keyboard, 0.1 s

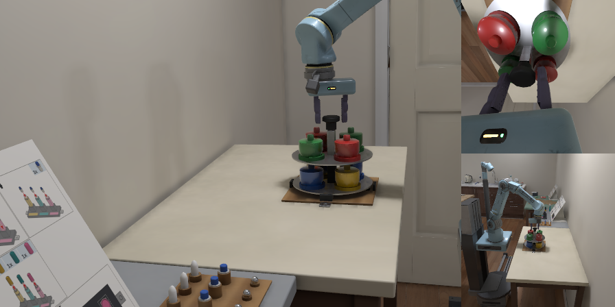R 191 253 1316, 0 100 0, -100 0 8, 47. Base. Camera 1287, -1 24 97, 100 6 0

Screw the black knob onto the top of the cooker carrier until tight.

> d1 s4 q12
